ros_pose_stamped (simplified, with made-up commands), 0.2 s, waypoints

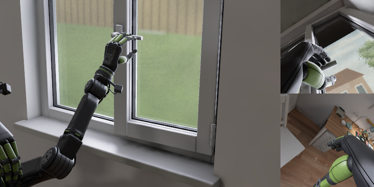R 477 -108 1379, 0 0 -100, 100 0 0, 96, tips 15 -12 123, 21 106 124, 4 106 125, -13 107 122, -28 104 102. L 360 570 1591, 16 96 24, -2 25 -97, 35, tips 15 -22 125, 21 -72 125, 3 -71 125, -12 -71 121, -27 -75 109. Camera 1318 -671 1835, -58 77 -27, 80 60 1
right_pose: {position: {x: 0.4773, y: -0.1080, z: 1.3793}, orientation: {x: -0.708, y: -0.707, z: 0.000, w: 0.001}}
right_gripper: {position: 0.0960}
right_thumb: {thumb_x: 0.0149, thumb_y: -0.0120, thumb_z: 0.1231}
right_index: {index_x: 0.0211, index_y: 0.1056, index_z: 0.1242}
right_middle: {middle_x: 0.0039, middle_y: 0.1063, middle_z: 0.1253}
right_ring: {ring_x: -0.0126, ring_y: 0.1067, ring_z: 0.1216}
right_little: {little_x: -0.0282, little_y: 0.1043, little_z: 0.1022}
left_pose: {position: {x: 0.3595, y: 0.5699, z: 1.5911}, orientation: {x: -0.612, y: 0.072, z: -0.041, w: 0.787}}
left_gripper: {position: 0.0348}
left_thumb: {thumb_x: 0.0148, thumb_y: -0.0219, thumb_z: 0.1246}
left_index: {index_x: 0.0210, index_y: -0.0720, index_z: 0.1252}
left_middle: {middle_x: 0.0033, middle_y: -0.0714, middle_z: 0.1253}
left_ring: {ring_x: -0.0124, ring_y: -0.0711, ring_z: 0.1211}
left_little: {little_x: -0.0272, little_y: -0.0747, little_z: 0.1093}

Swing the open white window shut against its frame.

right_pose: {position: {x: 0.4773, y: -0.1074, z: 1.3790}, orientation: {x: -0.708, y: -0.707, z: 0.000, w: 0.001}}
left_pose: {position: {x: 0.3575, y: 0.5801, z: 1.5905}, orientation: {x: -0.620, y: 0.080, z: -0.057, w: 0.778}}
left_gripper: {position: 0.0345}
left_thumb: {thumb_x: 0.0154, thumb_y: -0.0220, thumb_z: 0.1242}
left_middle: {middle_x: 0.0032, middle_y: -0.0706, middle_z: 0.1252}
left_ring: {ring_x: -0.0124, ring_y: -0.0721, ring_z: 0.1211}
left_little: {little_x: -0.0271, little_y: -0.0746, little_z: 0.1093}
